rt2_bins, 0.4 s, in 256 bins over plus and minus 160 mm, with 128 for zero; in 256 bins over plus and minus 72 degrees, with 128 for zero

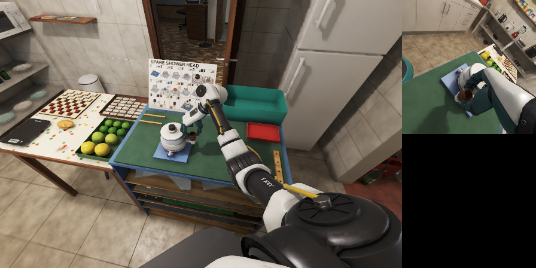R 543 -261 128, 0 1 -100, 33 94 1, 28, tips 14 22 124, 24 64 126, 7 65 125, -10 40 66, -21 39 60. Base. Camera 63 -43 701, 59 -33 -74, -48 -87 0

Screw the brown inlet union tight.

0 127 127 128 128 128 98 229 129 139 126 128 127 127 128 125 127 128 128 126 128 128 126 128 128 128
